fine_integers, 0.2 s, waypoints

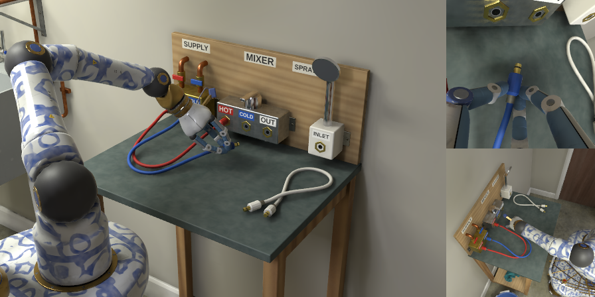R 604 77 44, 46 -48 -74, -63 -77 11, 8, tips 0 -26 145, 5 1 149, -5 0 148. Base. Camera -477 -827 763, 68 57 -46, 64 -77 -1
60446,7708,4391,25220,-8361,8994,819,0,-2650,14492,501,123,14866,-460,46,14841,0,0,0

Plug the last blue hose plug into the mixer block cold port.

61137,7504,5791,25683,-5436,11126,3468,0,-188,13347,-3210,-1868,11354,3165,-1839,11329,-9,-2,1
